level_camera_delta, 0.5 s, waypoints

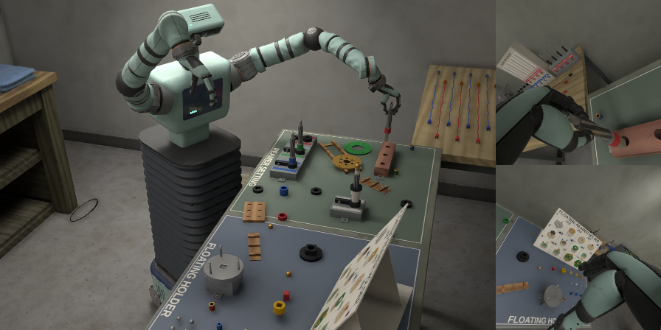R -142 585 1434, 0 100 0, 65 0 -76, 81, tips 13 -10 103, 18 89 104, 3 90 105. L 502 875 1942, 0 100 0, -99 0 -11, 10, tips 13 -27 104, 20 -52 105, 6 -49 104. Base. Camera 1952, -2 49 87, 100 3 0

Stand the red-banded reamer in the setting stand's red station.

R500500500500500500500t500500500i500500500m500500500 L305472469500524501490t501488496i499508498m500505498 B500500500
